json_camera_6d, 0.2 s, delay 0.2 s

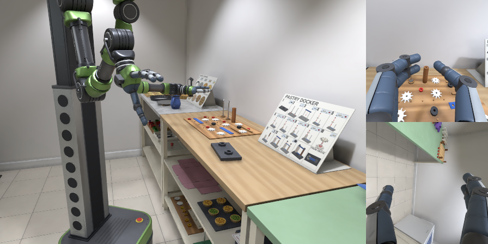R -95 -61 724, 57 62 -54, 30 -77 -57, 126, tips 0 -75 146, 12 74 147, -12 74 147. L 166 -212 1706, 98 -4 19, 20 26 -95, 24, tips 0 21 146, 12 -20 146, -12 -20 146. Base. Camera 482, 1 -96 -26
{"right": {"position": [-0.095, -0.061, 0.724], "rotation": [0.768, -0.160, 0.620, 0.299, -0.766, -0.568], "gripper": 0.126, "thumb": [0.000, -0.075, 0.146], "index": [0.012, 0.074, 0.147], "middle": [-0.012, 0.074, 0.147]}, "left": {"position": [0.166, -0.212, 1.706], "rotation": [0.013, -0.965, -0.262, 0.198, 0.260, -0.945], "gripper": 0.024, "thumb": [0.000, 0.021, 0.146], "index": [0.012, -0.020, 0.146], "middle": [-0.012, -0.020, 0.146]}, "base": [0.000, 0.000, 0.000]}

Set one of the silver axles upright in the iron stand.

{"right": {"position": [-0.096, -0.060, 0.722], "rotation": [0.768, -0.160, 0.620, 0.299, -0.767, -0.568], "gripper": 0.126, "thumb": [0.000, -0.075, 0.146], "index": [0.012, 0.074, 0.147], "middle": [-0.012, 0.074, 0.147]}, "left": {"position": [0.164, -0.213, 1.704], "rotation": [0.013, -0.965, -0.263, 0.198, 0.260, -0.945], "gripper": 0.025, "thumb": [0.000, 0.022, 0.146], "index": [0.012, -0.020, 0.147], "middle": [-0.012, -0.020, 0.147]}, "base": [0.003, 0.009, 0.002]}
